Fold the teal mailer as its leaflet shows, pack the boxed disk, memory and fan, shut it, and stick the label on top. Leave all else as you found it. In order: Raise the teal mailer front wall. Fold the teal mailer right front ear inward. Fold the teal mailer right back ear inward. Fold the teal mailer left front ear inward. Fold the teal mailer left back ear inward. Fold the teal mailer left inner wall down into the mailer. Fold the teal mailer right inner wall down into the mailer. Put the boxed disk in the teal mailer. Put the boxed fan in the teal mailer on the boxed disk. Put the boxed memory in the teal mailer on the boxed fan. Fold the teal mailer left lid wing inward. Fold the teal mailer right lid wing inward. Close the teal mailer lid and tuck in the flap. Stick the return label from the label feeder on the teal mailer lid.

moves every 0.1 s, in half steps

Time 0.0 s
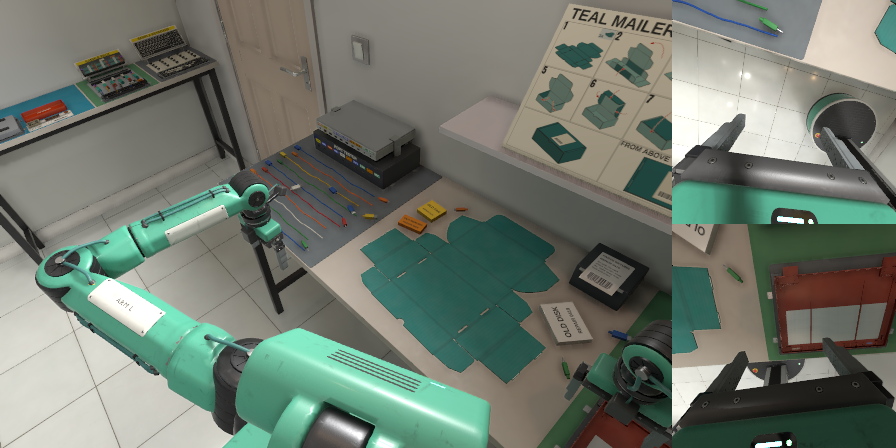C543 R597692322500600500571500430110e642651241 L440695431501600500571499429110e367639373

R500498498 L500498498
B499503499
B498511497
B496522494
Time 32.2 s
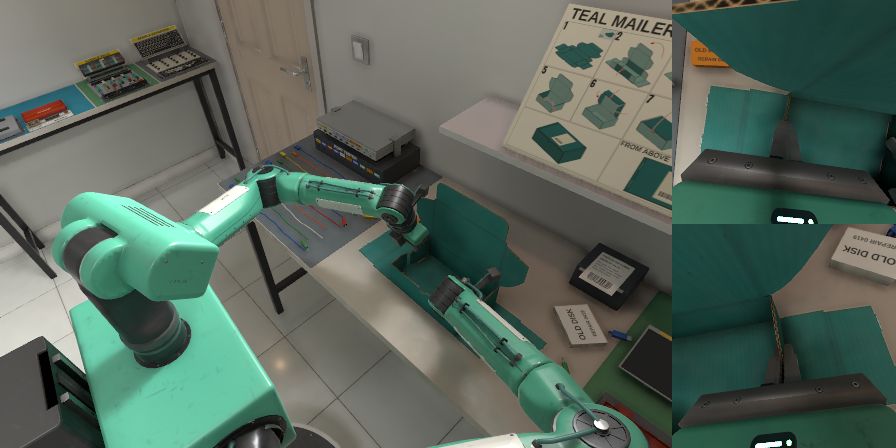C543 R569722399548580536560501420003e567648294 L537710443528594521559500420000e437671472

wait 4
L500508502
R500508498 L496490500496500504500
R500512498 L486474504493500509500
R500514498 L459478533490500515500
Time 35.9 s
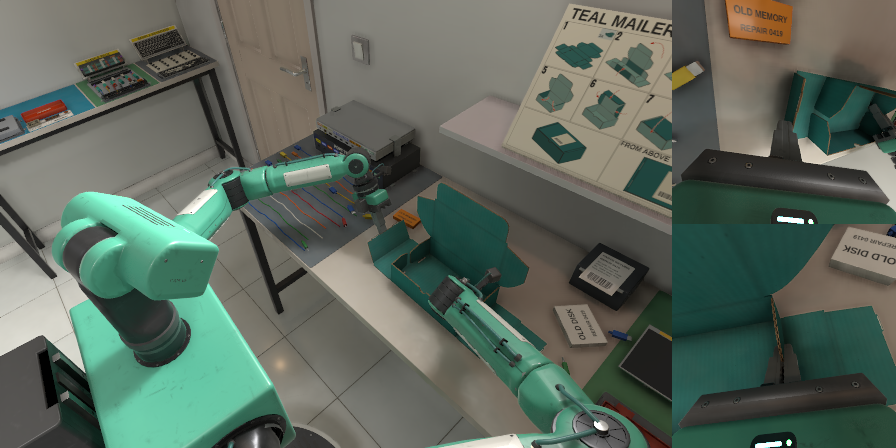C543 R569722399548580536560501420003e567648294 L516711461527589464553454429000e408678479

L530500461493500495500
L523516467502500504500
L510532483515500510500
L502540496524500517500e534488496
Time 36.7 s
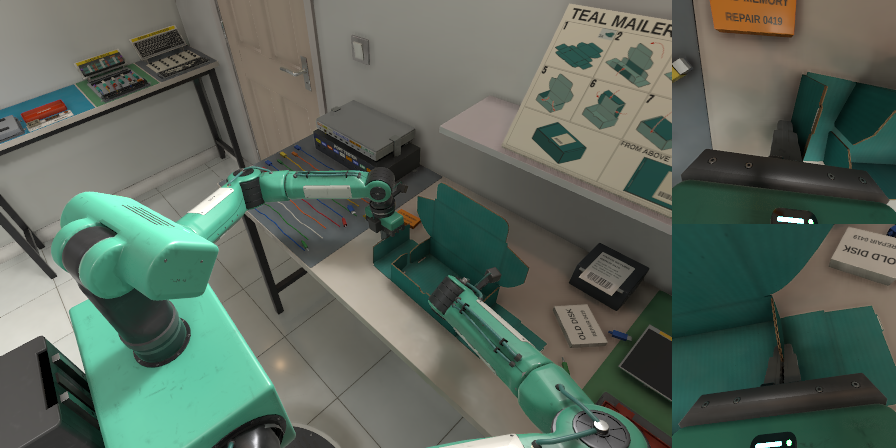C543 R569723399548580536560501420003e567648294 L519724457505600493560492420000e422675477

L502524498522500516500
L509506487509500507500
L510494485
L507484489
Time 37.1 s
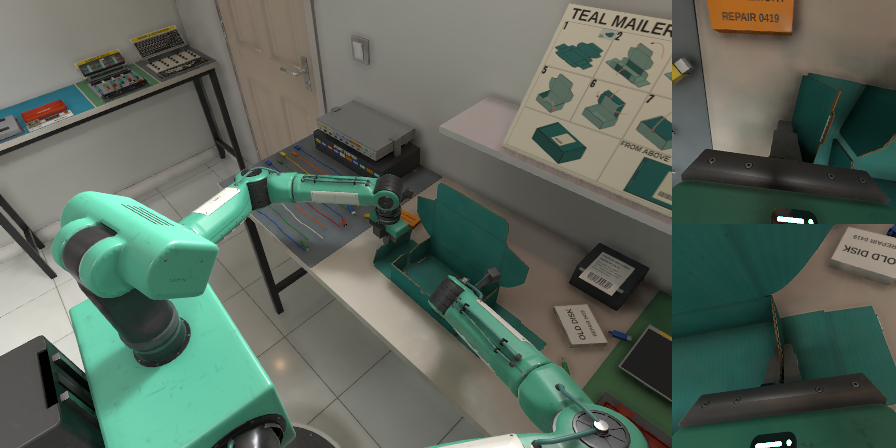C543 R569723399548580536560501420003e567648294 L519725457499600500560501420000e428674475

L507474489493500495500
L509468489487500487500
L510464485480500484500
L514460480476500483500
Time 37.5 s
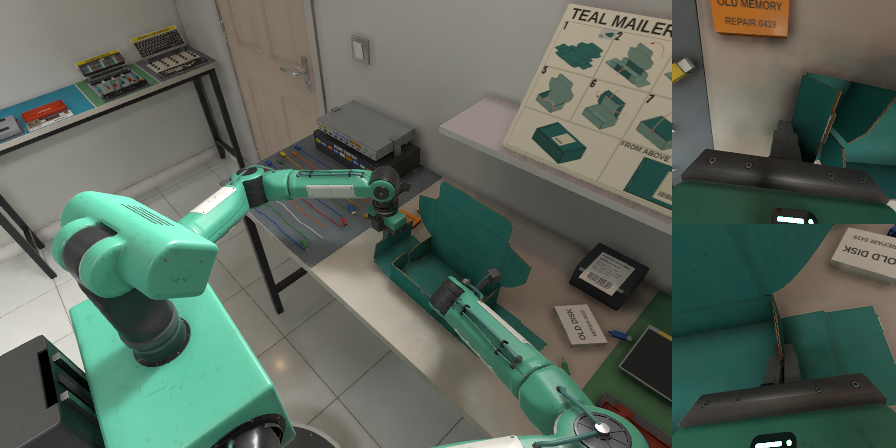C543 R569722399547580537560502420003e567648293 L520720456505600493560492420000e425674476

L521456472474500479500
L526456465471500477500
L532460458472500479500e492506501
L532466458476500481500e500508498
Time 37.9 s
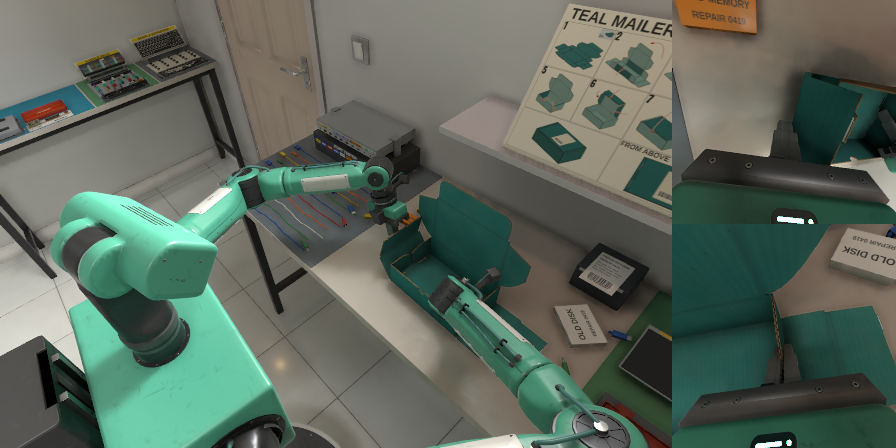C543 R569722399548580537560501420003e567648294 L525711449520594473556467425000e422675477

L518466478482500486500
L500464500487500491500
L496462504493500495500
L504464496
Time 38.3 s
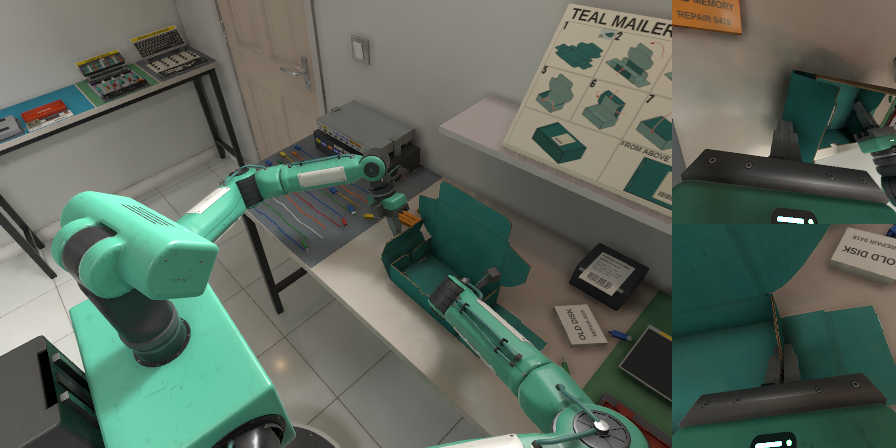C543 R569722399548580536560501420003e567648294 L526704448525591466554458427000e421675477

L507478491
hold
hold
L502508496500500500540
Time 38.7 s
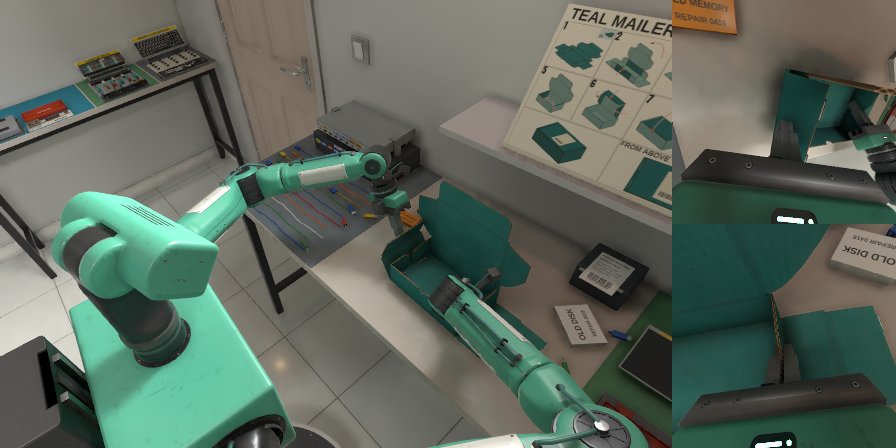C543 R569722399548580536560501420002e567648294 L526702447525591466554458427000e422674477

L505516489500500500540
L517516474504498496540
L528512461507494491537
L531512456519492490500
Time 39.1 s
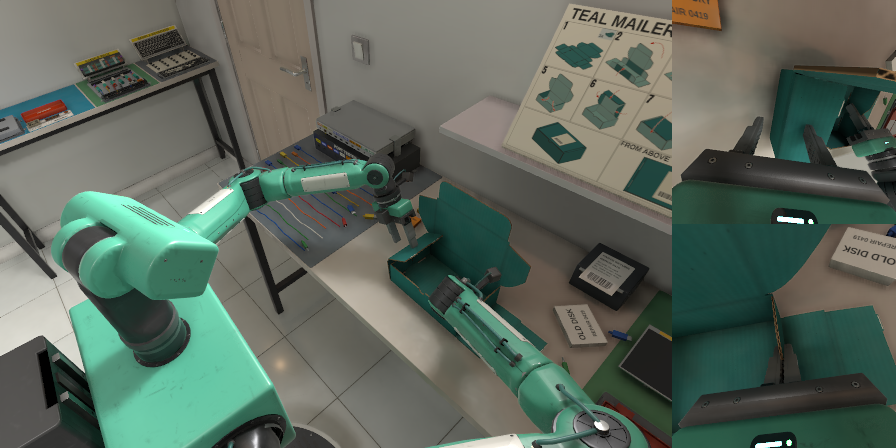C543 R569722399547580536560501420002e567648294 L530705442530591471555459427059e424676476

L528518463533490490500
L523524473548490495500
L518530484558490498500e551476486
L512534497562492497500
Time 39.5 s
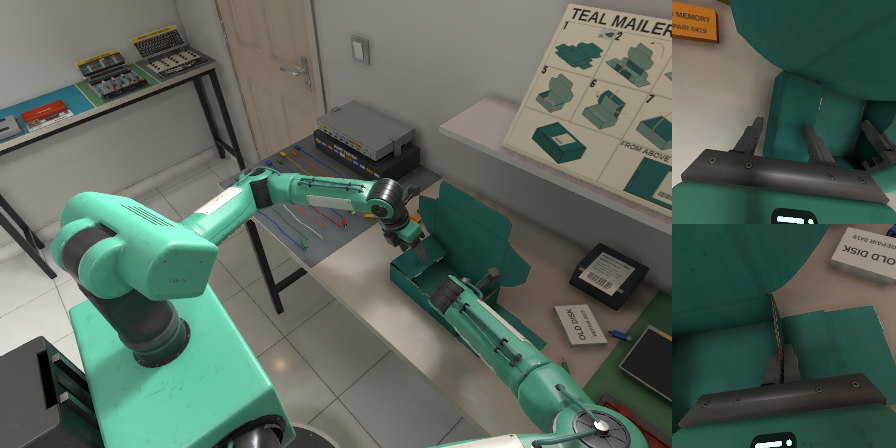C543 R569722399547580536560501420002e567648294 L535710437534594506559484421060e431673474

L505536508560496493500
R500516500 L500534514545498487500
L498530516528500481500
L498526518514500482500
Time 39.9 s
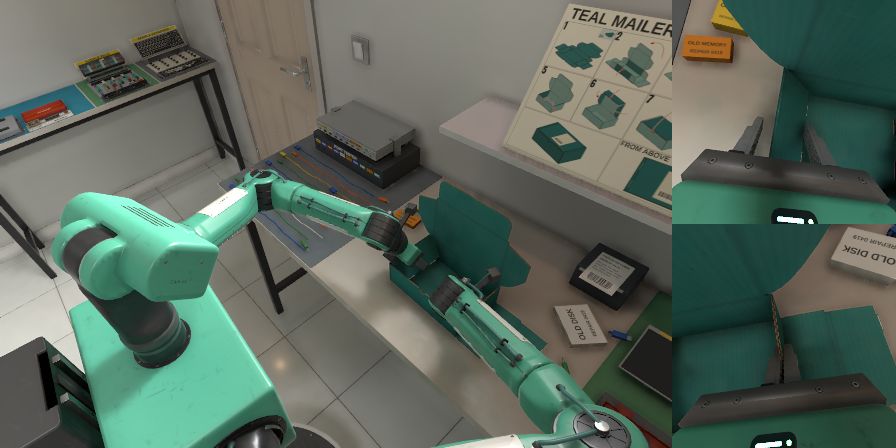C543 R569722399547580536560501420002e567648294 L535716439542585532560500420060e434674473

L500518516509500487500
L501510508505500493500
hold
hold
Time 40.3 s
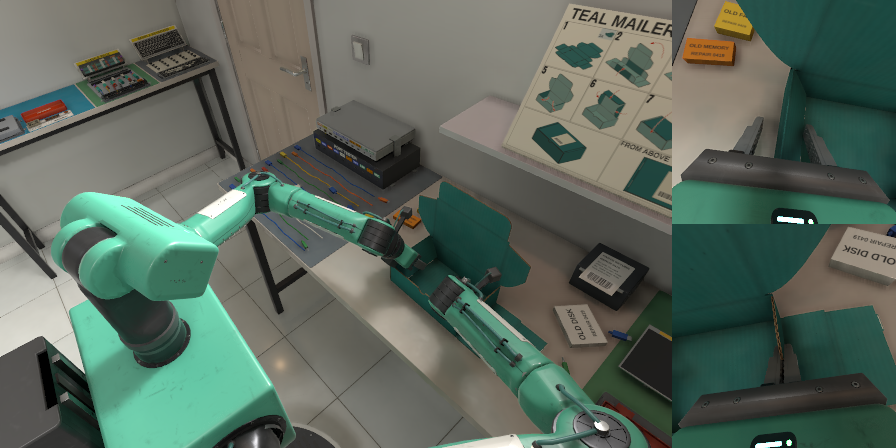C543 R569722399547580536560501420002e567648294 L535719441547581535560500420060e432676473

L500502502500500500460
L502504504500500500460
L500504504500500500460
L497500508502498502464
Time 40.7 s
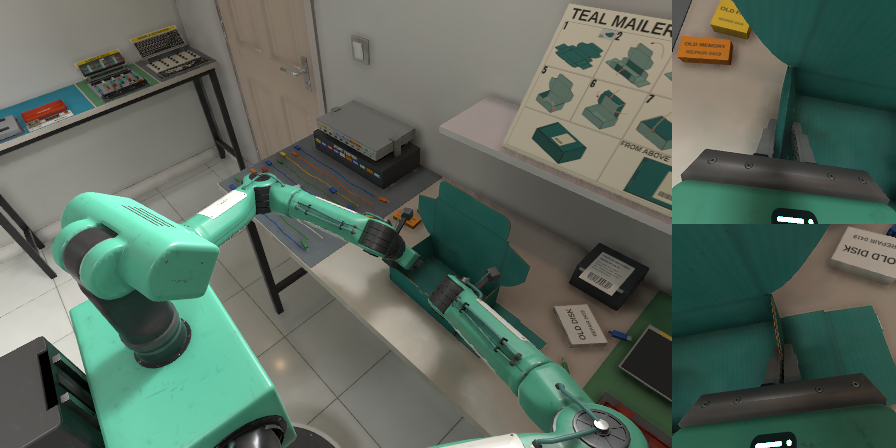C543 R569722399548580536560501420002e567648294 L536720441547581535560500420016e432677473

R502516498500500498500
hold
L502498498500500500500
hold
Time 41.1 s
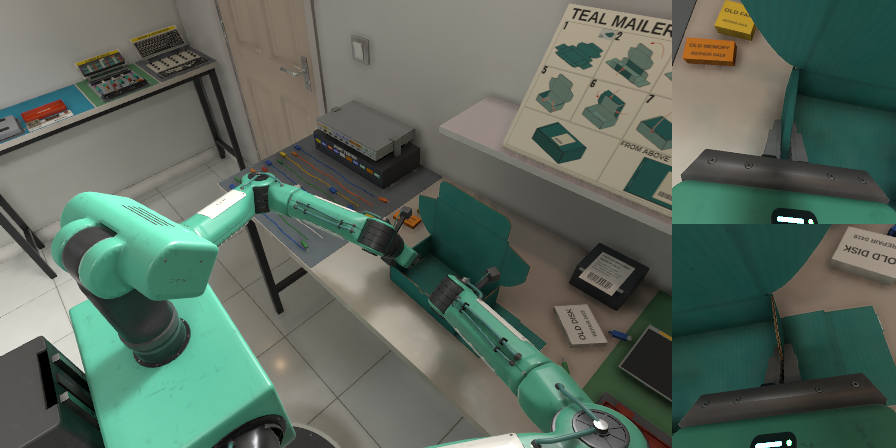C543 R569722399547580536560501420002e567648294 L535720442547581535560500420009e431676473

hold
hold
L502506498500500500506
L500516500
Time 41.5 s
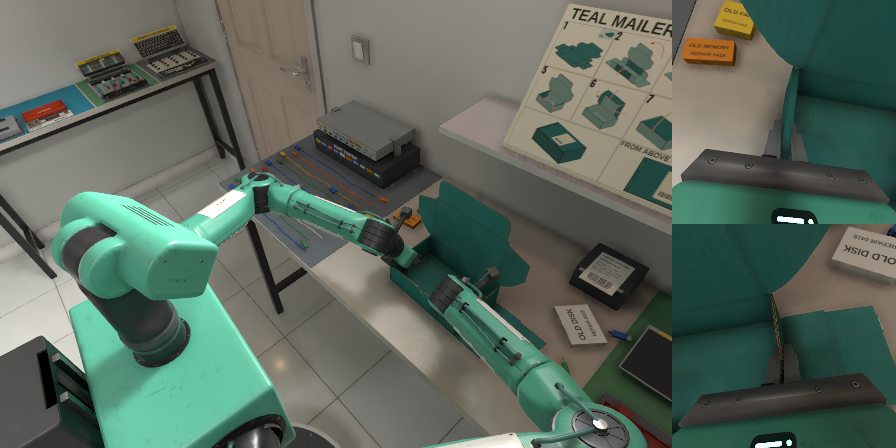C543 R569722399548580536560501420002e567648294 L535720442547581535559500420009e431676473

L500524500
L500534500e502512496
L500540500500498502506e502512496
L500546498
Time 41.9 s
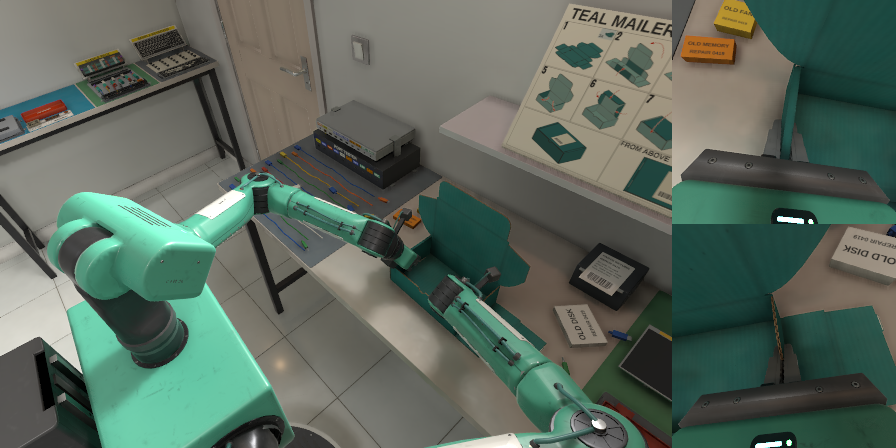C543 R569722399548580536560501420002e567648295 L535721442547581535560500420010e431677473

L500546500500500500500
L502544500502500498506
hold
L502540502
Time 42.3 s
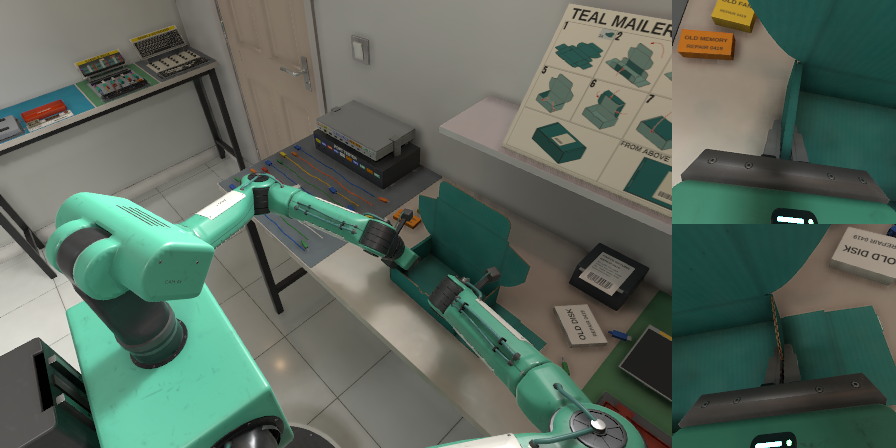C543 R569722399548580536560501420002e567648295 L535722441545583534560500420010e432677473

hold
hold
R502516498500500498510 L505536506511500495540
L505532510520500496540
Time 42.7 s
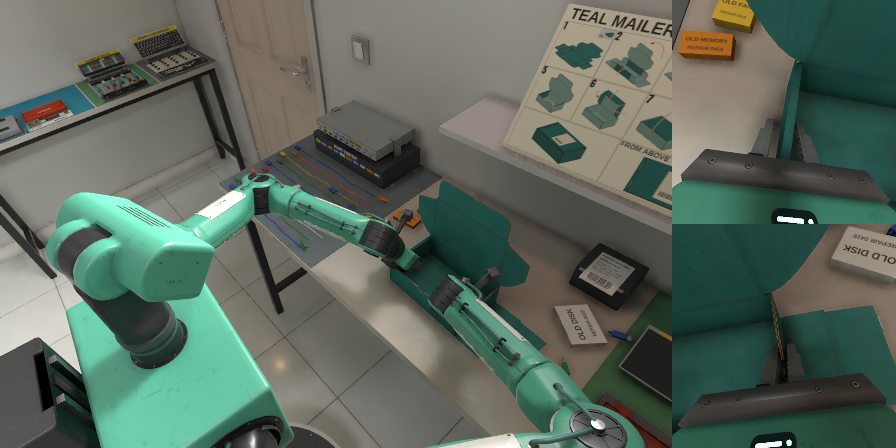C543 R569723399548580536560501420010e567648295 L535722442545583535560501420030e432677473

L504530514526502497540
R500510498 L504528514528502499500
R498498500 L503520510518500496500
R492478499502498498500 L504510504505498493500
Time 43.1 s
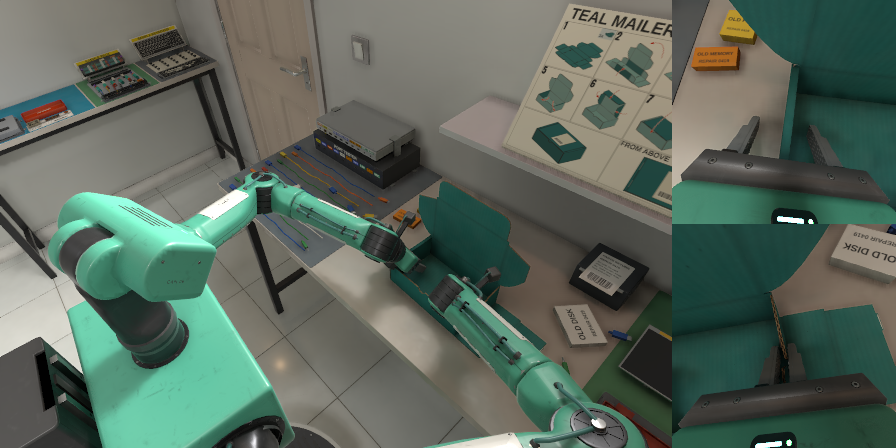C543 R569723399547581535560500420012e567648295 L535721443544579543558511420070e434676472

R483442494496498504500 L504496498491496491500
R480412484491500513500e496444486 L503474492481496490500e487492507
R487408475484500520500 L492440485482498498500
R498422464479500526500 L481412476485498510500
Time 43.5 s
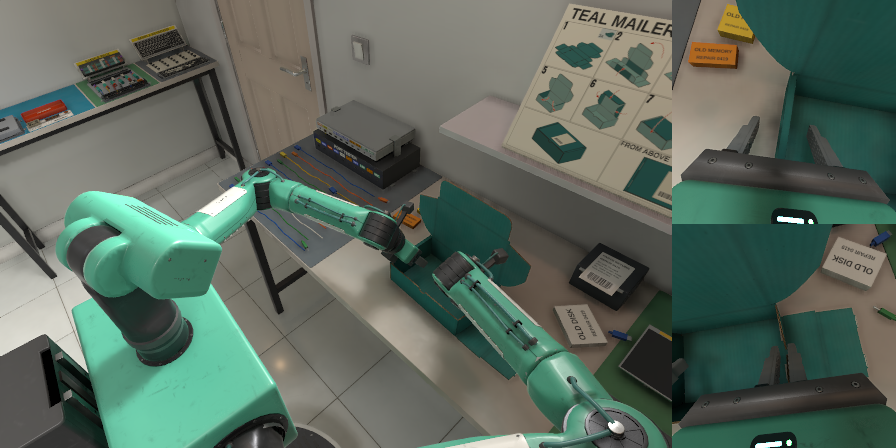C543 R566709396540587530560500420012e566639291 L535716441545583534560500420070e432674474

R527464439477500531500 L491410471482498522500
R557506417475500533500 L512426466477500531500
R576532403475502533500e504520443 L547462455477500533500
R576534403475502533500e501516454 L569502446479500528500
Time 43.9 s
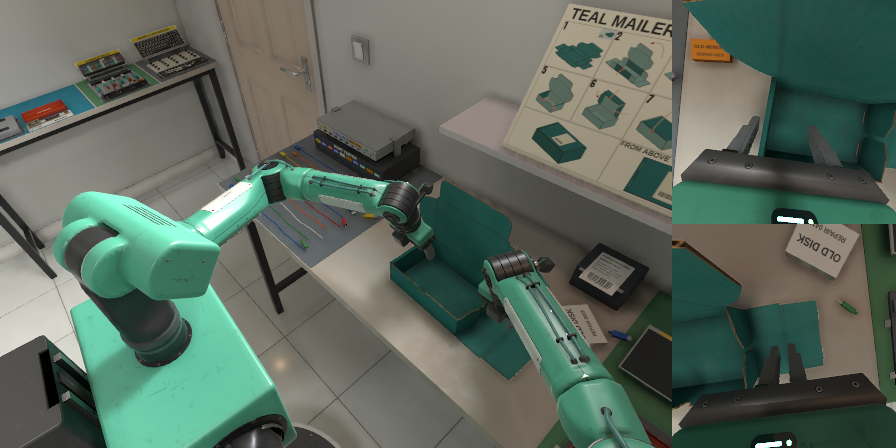C543 R578708378516598512560500420012e567638281 L539702433525595519560500420070e443666470

R568536406477500531500 L561548455486500518500e577512449
R559542415481500526500 L539578474493500507500
R542556439488500515500 L515594490
R524570463493500507500 L502594498
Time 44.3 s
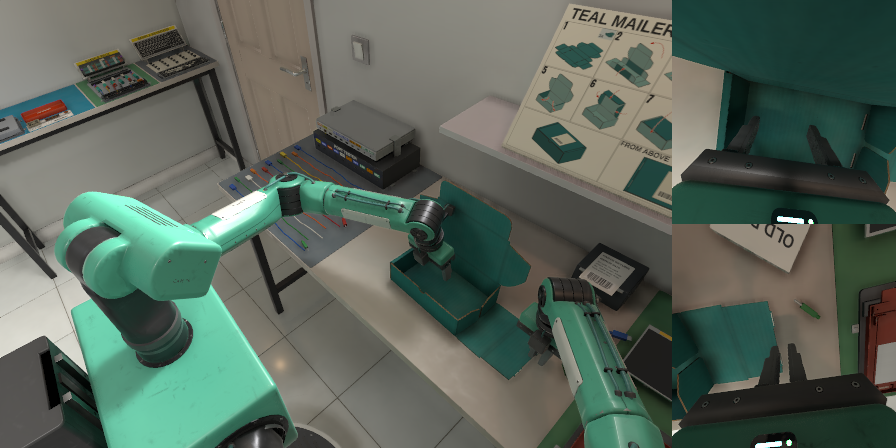C543 R589716364500600501560501420012e567643274 L547715427519597514560500420070e453671462

R508560483 L496570500
R500542496 L496544500
R491522509 L496520500
R486510518
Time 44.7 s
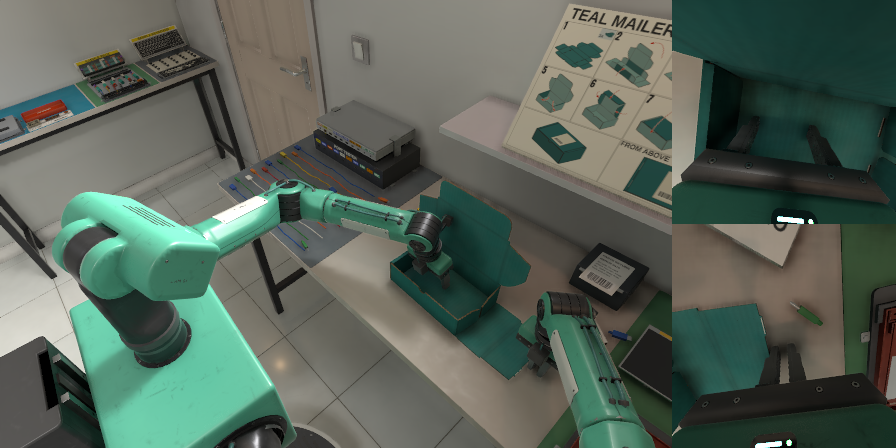C543 R590726362500600500560500420012e567648274 L547724428520597515560500420070e452676461

R486504520
R488504515
R491504513
R491504513 L498516498
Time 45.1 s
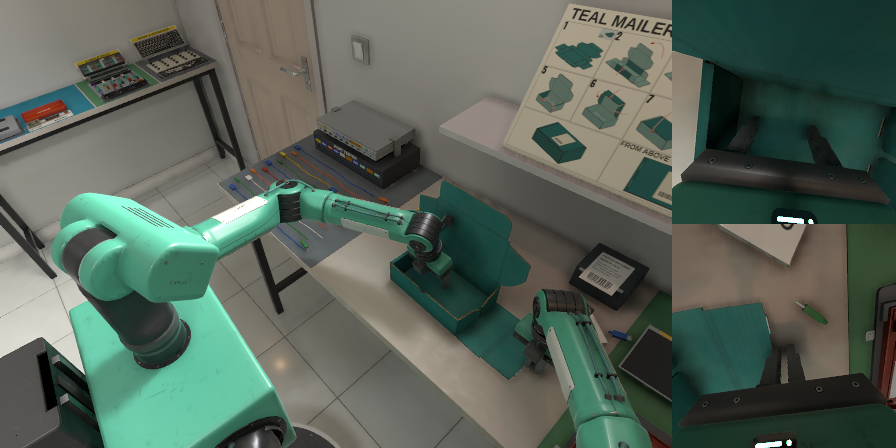C543 R589725363500600499560499420010e567648276 L547724428520597515560500420070e452676461

hold
R491504513
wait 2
R493498511
R495490509504500502500
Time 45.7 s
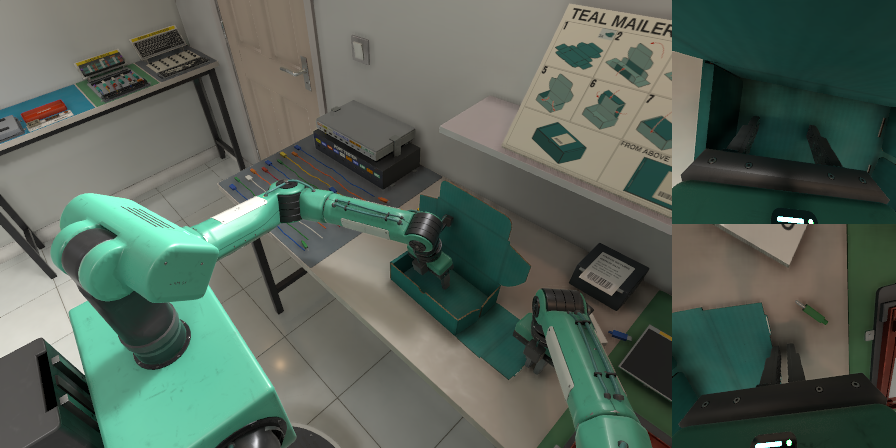C543 R589725363501600499560499420010e567648276 L547724428520597515560500420070e452676461

R493482509509500505500
R491472511513500509500
R489468513520500514500
R486466518526500517500e497502470
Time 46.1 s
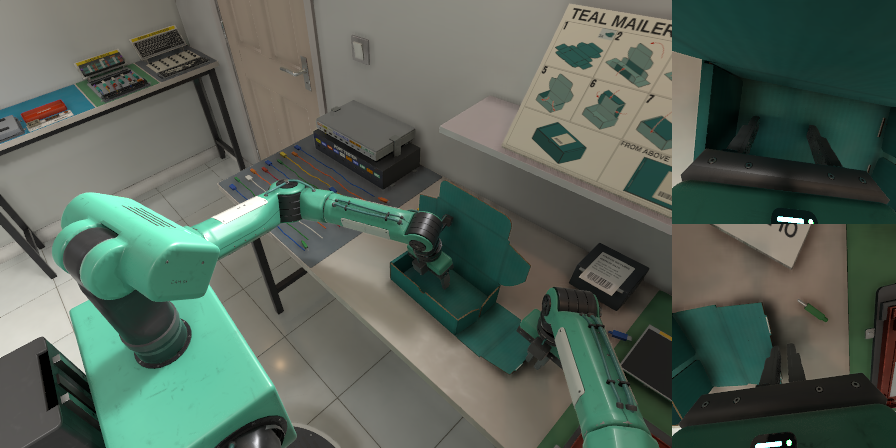C543 R588720364494599508559510420011e567648273 L547724428520597515560500420070e452676461

R482466522533500523500 Le502502498
R477464529535500526500
R472468535535500526500
R468474542533500525500
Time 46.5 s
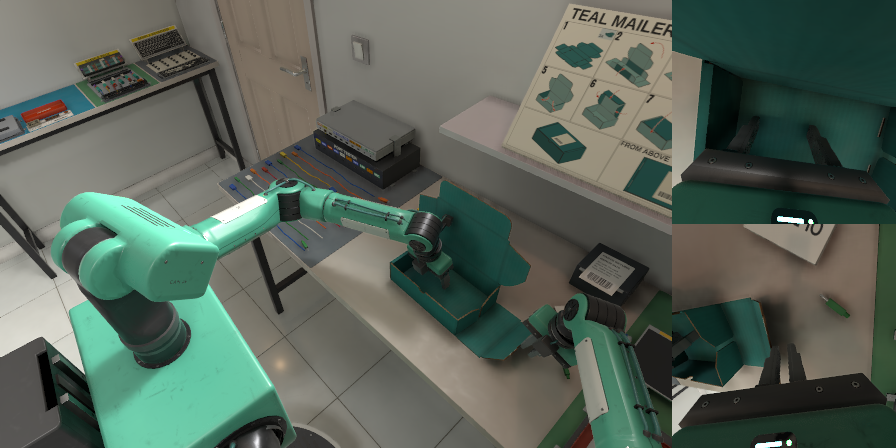C543 R585714368479594528556535425012e566650266 L547724428520597515560500420070e452675462

R467480546524500519500
R467486544515500512500
R468502540506500503500
R475518531498500496500
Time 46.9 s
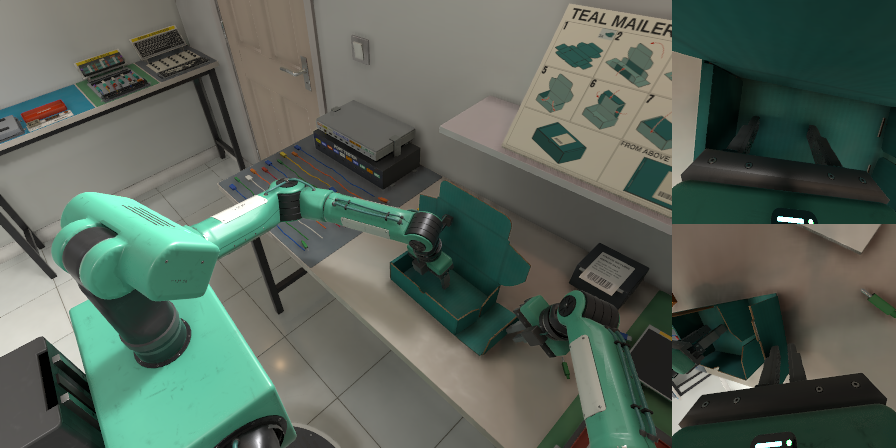C543 R579712377471587539552549430012e566653267 L547724428520597515560500420070e452675462

R486532516485500490500
R496538502476500483500
R503540494465500474500
R507542489458500468500e503466566
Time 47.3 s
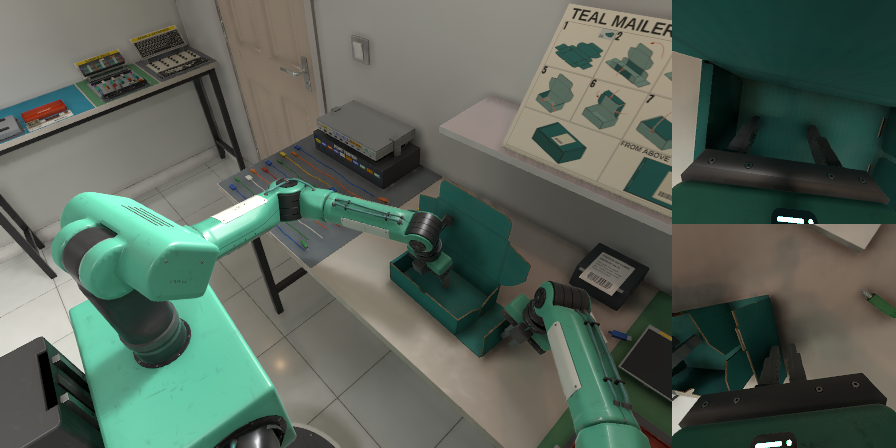C543 R579720377484596521557527423012e567651274 L547724428520597515560500420070e452675462

R509540487456500469500
R507534489463500472500
R498522502478500482500
R489506513
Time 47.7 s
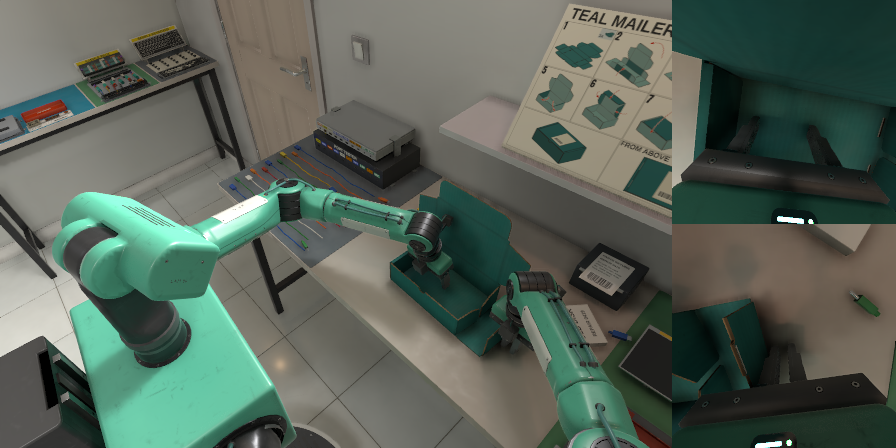C543 R580726376500600501559501419011e567647286 L547724428520597515560500420070e452675462

R489492513498500498500
R493482509
R495474507506500503500
R495472507513500509500
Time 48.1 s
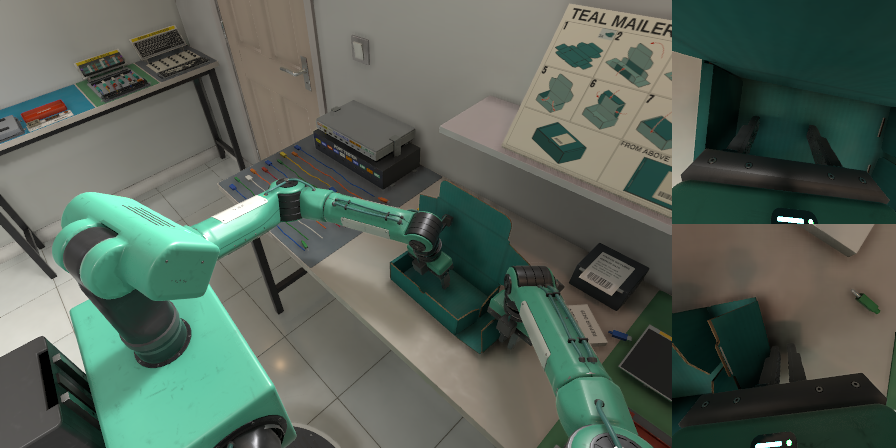C543 R578722378498600503559503420012e567646287 L547724428520597515560500420070e452675462

R493470509518500514500
R489466513522500518500
R484462522526500519500
R479460526526500519500e499506476
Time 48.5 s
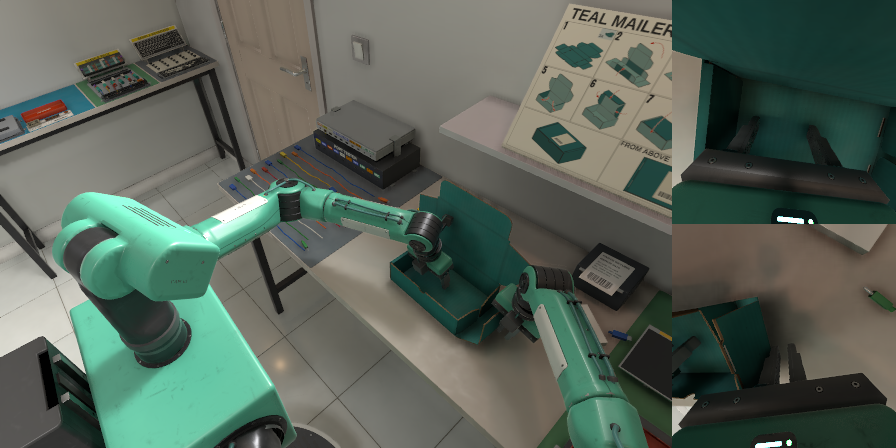C543 R577716380488598517558521421012e568648280 L547724428520597515560500420070e452675462

R474462535526500519500
R472464537524500517500
R486466520517500512500
R498468500511500507500
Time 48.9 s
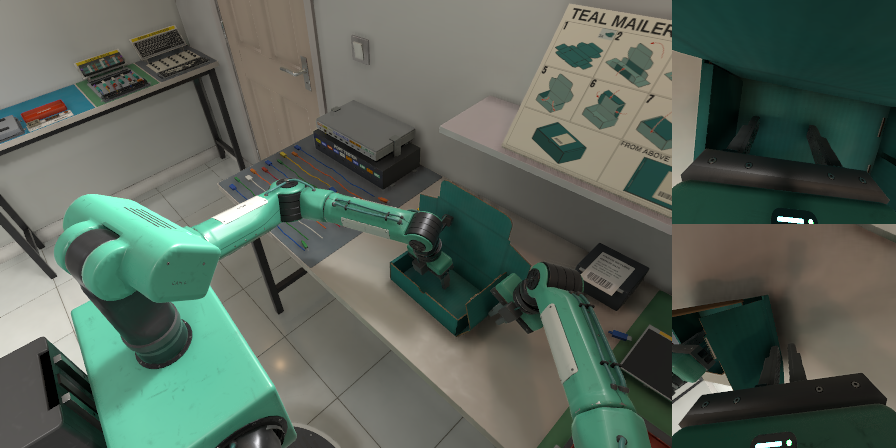C543 R572708386476591533555540427012e567649277 L547724428520597515560500420070e452676462

R500466498
R496468504502500502500
R495478507
hold
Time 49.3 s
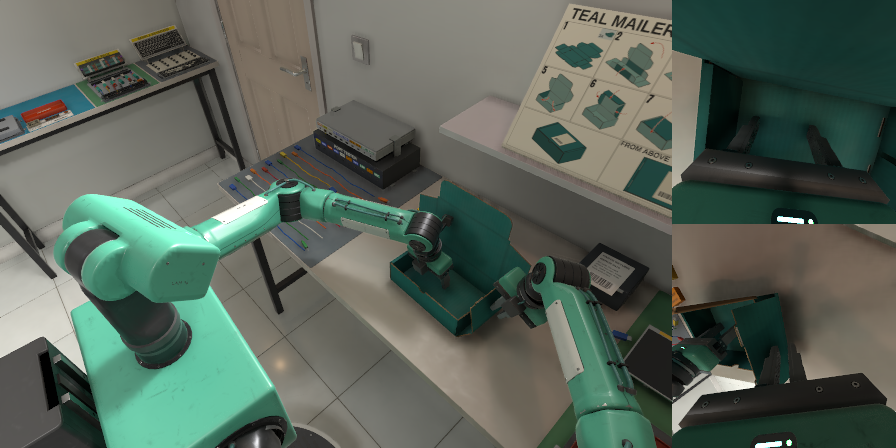C543 R572703386475591534554542427012e567648276 L547724428520597515560500420070e452676462

hold
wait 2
R498500502
R498500504
hold
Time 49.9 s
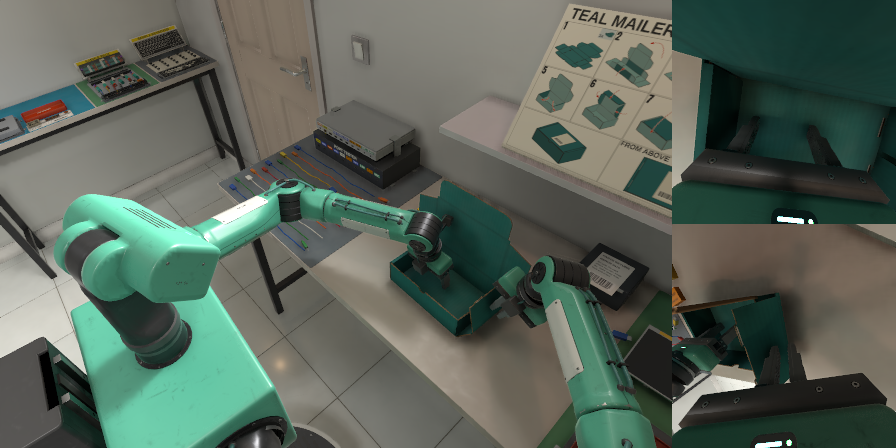C543 R572703386475591534554542427012e567648276 L547724428520597515560500420070e452676462

hold
hold
R493506509500500500540
R486512518500500500540
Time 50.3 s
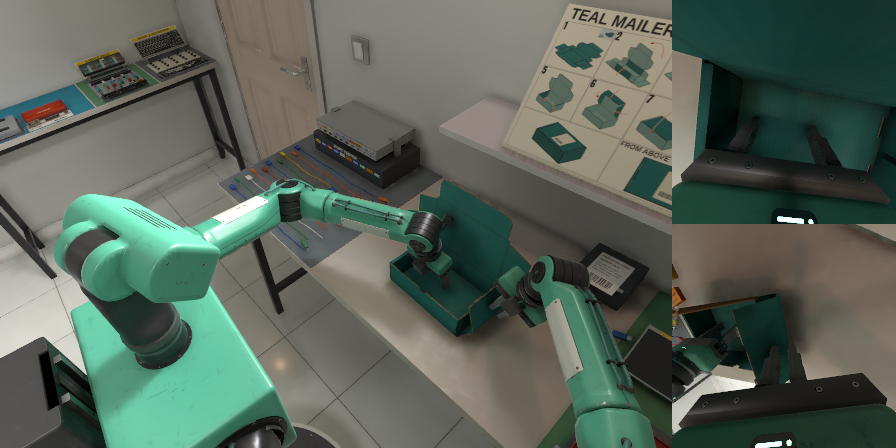C543 R572703387475591534554542427013e567648277 L547724428520597515560500420070e452676462

R475514531504502496540
R468512542505506489525e501496524
R466512542504508477500e500478532
R472516537500510466500
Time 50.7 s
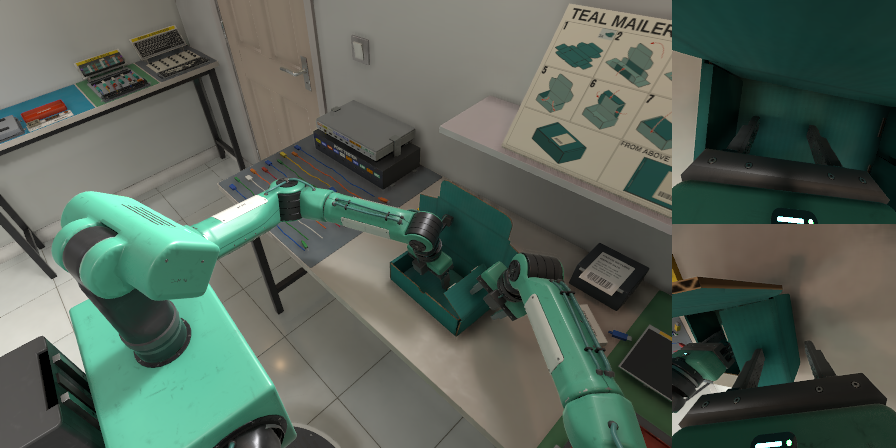C543 R567706393481591537554541427060e568646282 L547724428520597515560500420070e452675462

R481526530493510453500
R492530523486510443500
R501534512485508439500
R510534503489506441500
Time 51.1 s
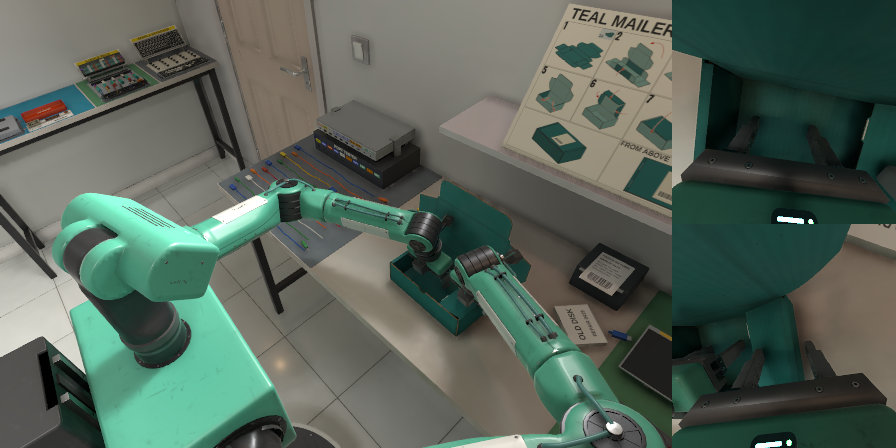C543 R564711399516594531559516421060e566639293 L547724428520597515560500420070e452675462

R516532496501502454500
R517528494510500467500
R517524492512500479500e504518496
R513518494509500487500e502510498
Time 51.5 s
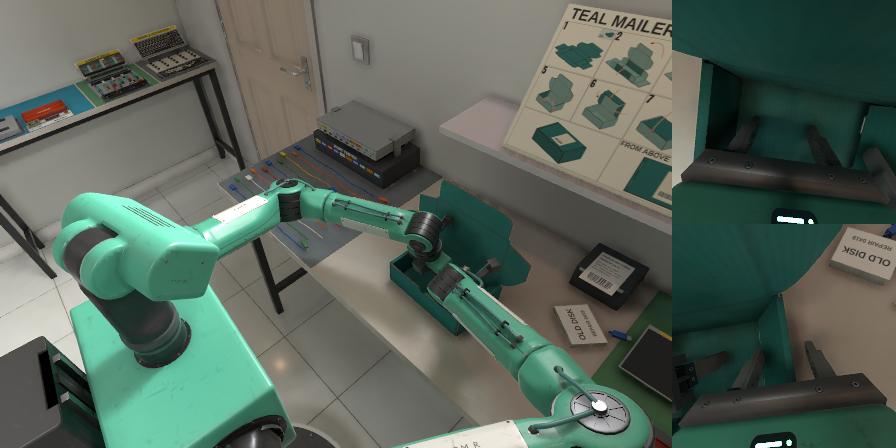C543 R567718398545583533560500420060e566640296 L547724428520597515560500420070e452675462

R506512499505500493500
R502506500
hold
hold
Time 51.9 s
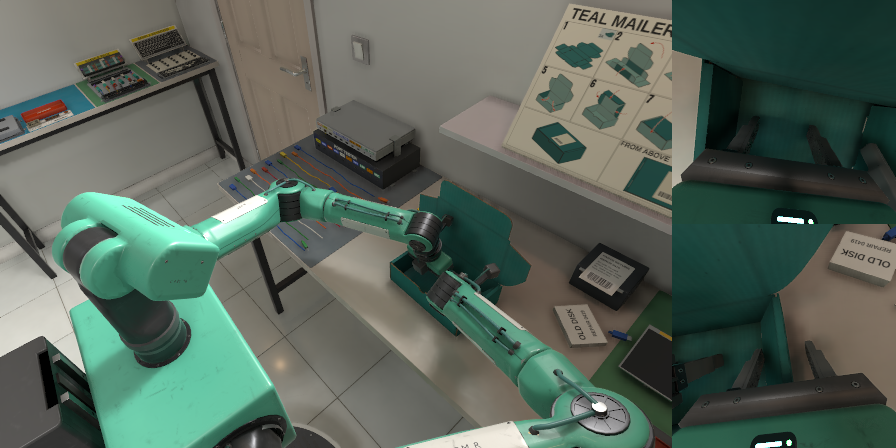C543 R568719398547581536560500420060e566640296 L547724428520597515560500420070e452675462

R502502500500500500460
R504504502500500500460
R504504500500500500460
R504500498498502498461
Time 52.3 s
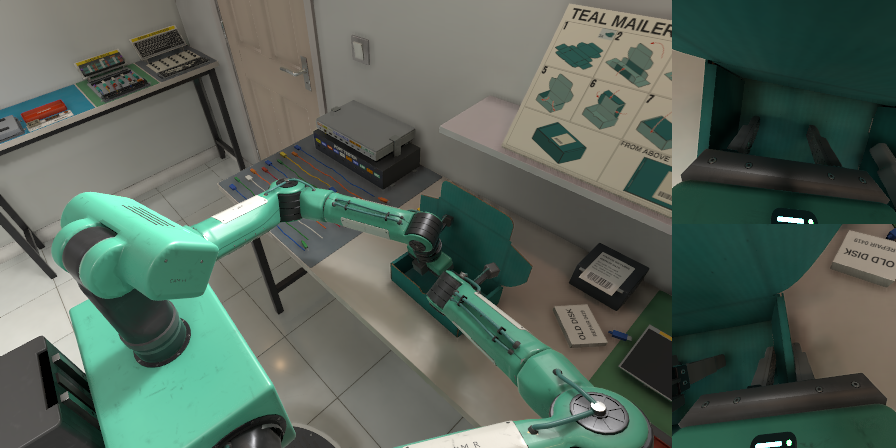C543 R568720399546581537560502420023e566641296 L547724428520597515560500420070e453675461

R506502495498502498500
hold
hold
hold
